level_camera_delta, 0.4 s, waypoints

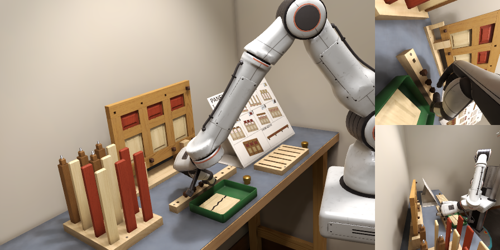R -9 565 1144, 37 75 54, -74 -11 66, 7, tips 25 46 154, 25 87 156, 9 62 104, -14 57 93, -30 56 84. Base. Camera 610, -3 30 95, 99 11 0

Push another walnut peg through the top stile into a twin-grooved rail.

R500513501500501499497t500503500i500496500m500500501r500500501l500500501
